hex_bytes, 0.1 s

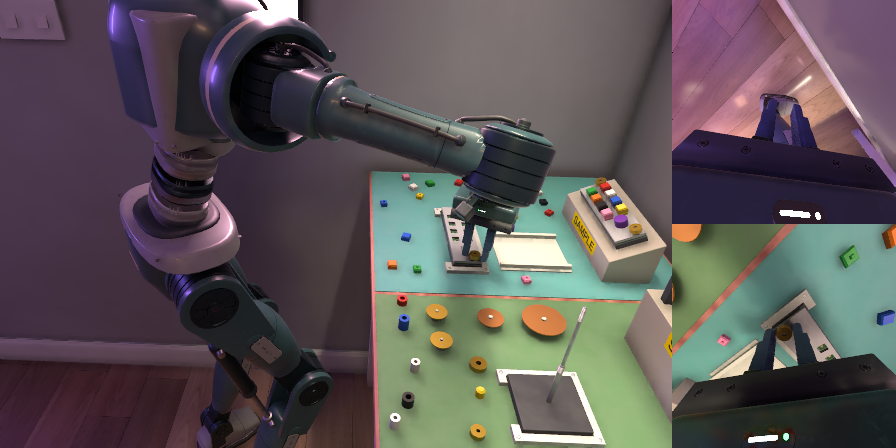R 275 614 791, -1 100 0, -88 -1 47, 26. L -422 1051 1098, -1 100 -3, 83 3 55, 21. Base. Camera 1454, 1 57 82, 100 -1 0

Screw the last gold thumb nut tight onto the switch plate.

800800800800800800C47800800800800800800D00800800800
